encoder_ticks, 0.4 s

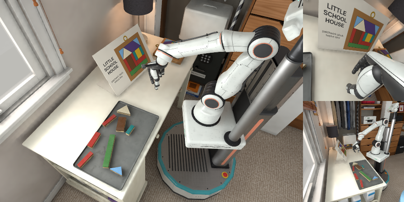R joints 22 -20 141 -37 54 47, 369 -164 880, -9 23 -97, 35 -90 -24, 24, tips 22 35 176, 21 99 178, 9 61 105, -14 57 94, -30 56 85. Torso joints 404. Base. Camera 388 651 1760, 0 -61 -79, -100 -3 3
2303,1817,3649,1623,2657,2578,24,22,35,176,21,99,178,9,61,105,-14,57,94,-30,56,85,404,0,0,2048

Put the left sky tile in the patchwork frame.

2079,1855,3619,1559,2788,2853,23,22,35,176,22,98,177,9,62,106,-14,57,94,-30,56,84,404,0,0,2048
